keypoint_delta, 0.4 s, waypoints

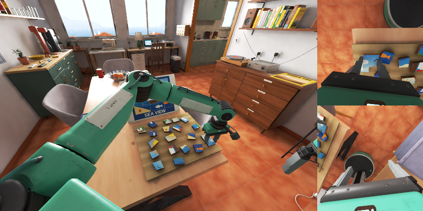R 412 327 130, 0 100 0, 91 0 -41, 110. L 278 511 388, 0 100 1, -98 0 -17, 43. Base. Camera 580, 0 58 82, 100 0 0

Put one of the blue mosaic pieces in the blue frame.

R499500501500500499500499499 L387495510520501482480501517 B500500500
